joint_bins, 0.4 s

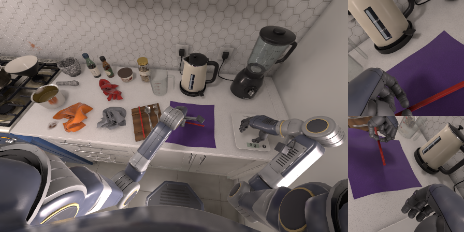R joints 31 14 7 115 38 -114 -58, 374 -294 566, 0 0 -100, 76 64 0, 45, tips 15 17 124, 21 77 125, 4 77 125, -12 78 122, -28 80 109. L joints -30 12 -3 98 -12 -75 31, 459 -10 488, -1 -13 -99, -100 7 1, 0, tips 17 -35 107, 19 -53 108, 6 -44 64, -10 -42 57, -21 -41 52. Torso joints 725. Base. Head 6 57. Camera 102 6 1095, 54 5 -84, 10 -100 0

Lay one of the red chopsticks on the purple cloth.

128 128 128 128 128 128 128 118 128 128 128 128 128 128 128 128 128 128 128 128 128 128 128 111 132 119 106 103 134 178 1 128 128 128 128 128 128 128 128 128 128 128 128 128 128 128 128 128 128 128 128 128
